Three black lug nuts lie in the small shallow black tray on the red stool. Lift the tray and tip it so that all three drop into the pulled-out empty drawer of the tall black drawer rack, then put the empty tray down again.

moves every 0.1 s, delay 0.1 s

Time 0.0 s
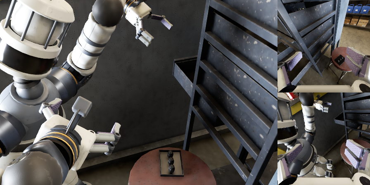C538 R476592349506541591588541476120e412596282 L524600468572549450439508421120e481564429

hold
L501503498501500501500
L503509496503500502500
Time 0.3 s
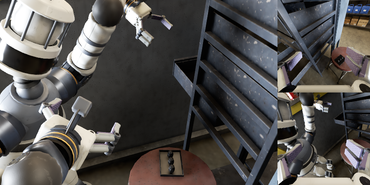C538 R476592349506541591588541476120e412596282 L524600467572549450439508421120e481564429

L507520491506500504500
L510531486510500506500
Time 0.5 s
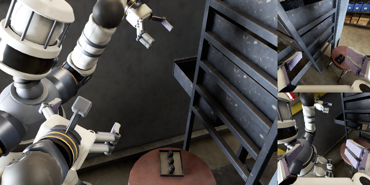C538 R476592349506541591588541476120e412596282 L524603466571551451439509421120e482565428

L512541480513501508500e516524467
L512547478513503509500e518530465
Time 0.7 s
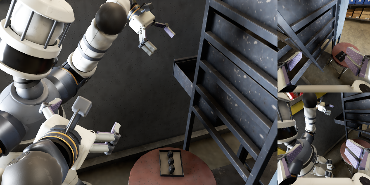C538 R476592349506541591588541475120e412596282 L527612462567560457438513422120e486570420

L512550476512506509500e516531468
L511552476511509509500e514531472
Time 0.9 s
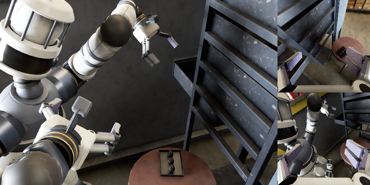C538 R476592349506541591588541475120e412596282 L529620458563566460436515425120e488573416

L510550476509511508500e512528478
L509550477507512506500e507520484
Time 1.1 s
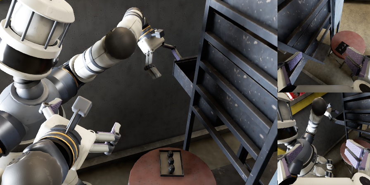C538 R476592349507541591588541475120e412596282 L532631453556573461430517431120e491580410

L508550476505513505500e505516489
L506549474504515506500e504511493
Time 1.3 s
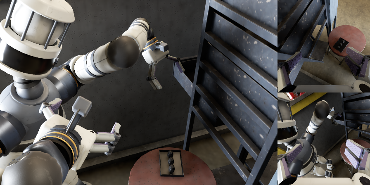C538 R476592349507541591588541475120e412596282 L534641448550577460424517438120e493585407

L505549471503517506500e505512494
L504546470502518506500e505509498
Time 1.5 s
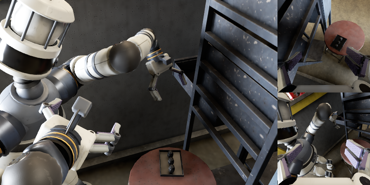C538 R476592349507541591588541475120e412595282 L535654441539581456415514450120e494589405

L502545470502518507500e506510499
L502542470502519507500e507509501
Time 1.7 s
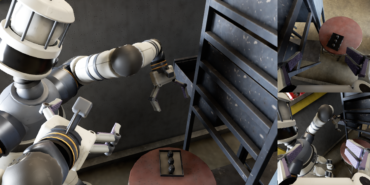C538 R476592349507541591588541475120e412596282 L536664435529583452408510462120e495591404

L500539471501518507500e507503506
L499538471501518507500e507498511
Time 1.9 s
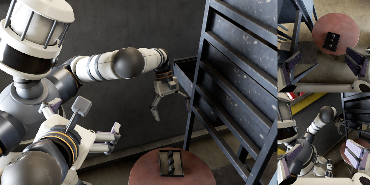C538 R476592349507541591588541475120e412596282 L536671431521585451404507471120e496592404

L499534471501517506500e507502508
L499532473501517506500e508510502
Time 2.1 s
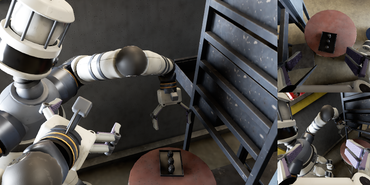C538 R476592349507541591588541475120e412596282 L536679424510586449401502484120e498592406

L499527478501513505500e508510503
L499519484501509503500e505505503
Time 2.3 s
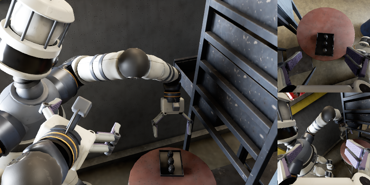C538 R476592349507541591588541475120e412596282 L535685419500586449400497495120e500594407

L499511490500505502500e503504501
L500506495
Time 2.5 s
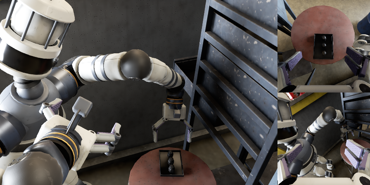C538 R476592349507541591588541475120e412596282 L535689416495587450400495501120e501596408

L500504497
hold
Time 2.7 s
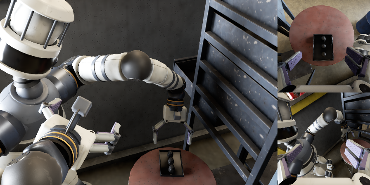C538 R476592349506541591588541476120e412595282 L535690415494586450400494502120e501597408

hold
hold
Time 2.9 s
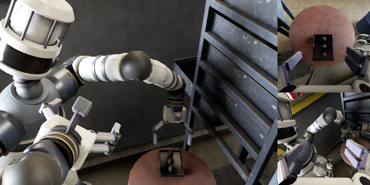C538 R476592349506541591588541476120e412596282 L535690415495586450400495502120e501597408

L500500500
L500505496
L500511491e501502500
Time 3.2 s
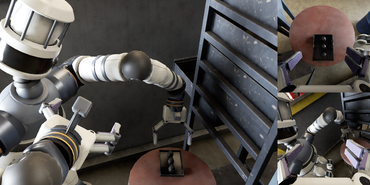C538 R476592349506541591588541476120e412595282 L535691415495586450400495502120e501597407

L499522486e504504503
L499529483e505512499
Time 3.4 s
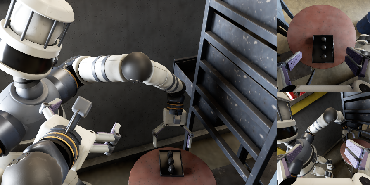C538 R476592349506541591588541476120e412596282 L535693413494586450400494502120e502598407

L499529484
L499524487
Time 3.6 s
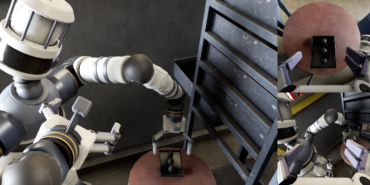C538 R476592349506541591588541475120e412596282 L535700409494586450400494502120e503600408

L499515492
L499509496
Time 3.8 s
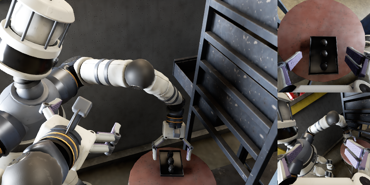C538 R476592349506541591588541475120e412596282 L535704407494586450400494502120e504603407

hold
L500501499
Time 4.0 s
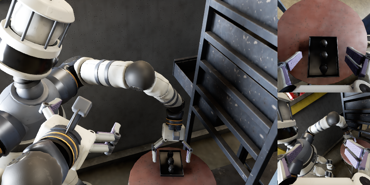C538 R476592349506541591588541476120e412596282 L534706406494586450400494502120e504605406

hold
L500500500500500500460
L500500500500500500460
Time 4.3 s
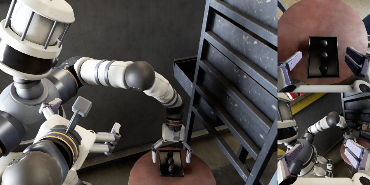C538 R476592349506541591588541476120e412596282 L534706406494586450400495502120e504605406

L500500500500500500460
hold
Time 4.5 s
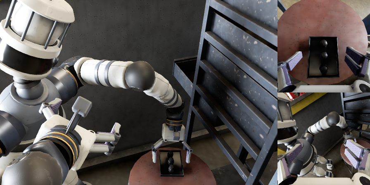C538 R476592349506541591588541476120e412596282 L534706406494586450400495502114e504605406

L500500500500500500460
L500500500500500500490
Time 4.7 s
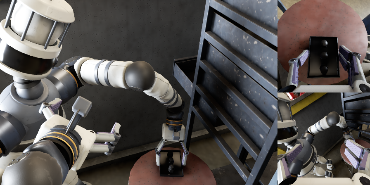C538 R476592349506541591588541476120e412596282 L534706406495586450400495502089e504605406

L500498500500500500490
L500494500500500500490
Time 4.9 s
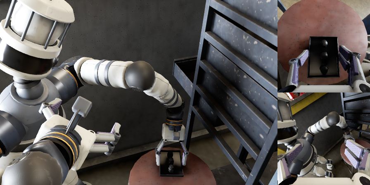C538 R476592349506541591588541476120e412596282 L534706406494586450400495502089e504605406

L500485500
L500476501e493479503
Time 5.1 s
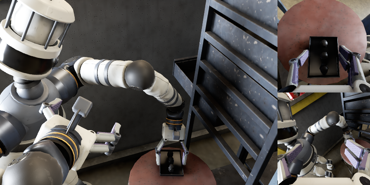C538 R476592349506541591588541476120e412596282 L534703406495586450400495501089e503603406

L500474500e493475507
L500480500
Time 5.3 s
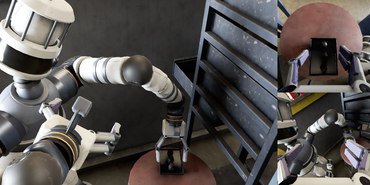C538 R476592349506541591588541476120e412596282 L534697406495586450400495501090e502597407

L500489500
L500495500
